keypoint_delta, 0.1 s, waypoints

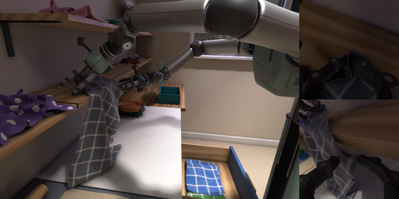R -143 228 871, -74 9 -66, -63 24 74, 27, tips 0 -24 145, 23 102 129, 0 20 147, -23 100 132. L -266 143 655, -77 63 13, 1 -20 98, 0, tips 0 8 144, 23 -78 146, 0 -6 148, -23 -78 145. Base. Camera 1268, 1 32 95, 100 -2 0

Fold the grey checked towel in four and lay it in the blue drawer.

R500499500495504506506499493t500505500i500500500m500495500r500503497 L500500500500500501500500501t500484492i500500500m500527484r500500500 B500500500
